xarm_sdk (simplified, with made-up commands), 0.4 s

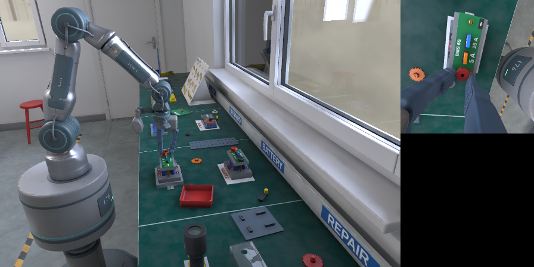R 410 58 96, -8 -1 -100, -99 -12 8, 25. Base. Camera 647 -1026 629, -7 92 -39, 100 5 -5
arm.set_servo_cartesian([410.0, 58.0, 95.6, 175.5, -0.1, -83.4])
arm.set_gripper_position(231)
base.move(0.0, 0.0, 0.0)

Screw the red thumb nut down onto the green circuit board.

arm.set_servo_cartesian([419.1, 65.9, 95.5, 175.2, 0.6, -127.0])
arm.set_gripper_position(373)
base.move(0.1, -0.2, 0.0)
